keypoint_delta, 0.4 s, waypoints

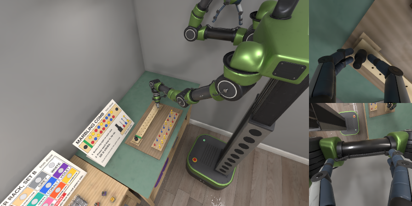R 389 373 917, 0 100 0, -83 0 55, 126, tips 0 -75 146, 12 74 147, -12 74 147. L -71 1042 879, -4 98 22, 12 22 -97, 32, tips 0 25 145, 12 -24 147, -12 -24 147. Base. Camera 1898, -7 76 65, 100 9 0

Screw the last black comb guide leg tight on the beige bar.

R500500499500500501500500501 L521499517498500500425503433t500500500i500501500m500500500 B500500500
